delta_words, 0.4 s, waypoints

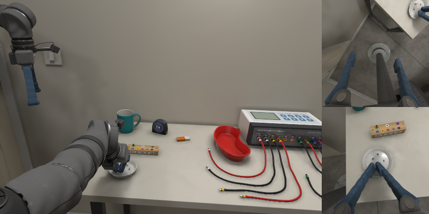R -137 496 622, 3 83 56, 100 0 -5, 2. L -442 272 729, 0 100 0, 43 0 -90, 124. Camera 1347, 1 39 92, 100 -2 0

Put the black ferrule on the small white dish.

R right 1 down 2 tipaway 0 open 6 L right 0
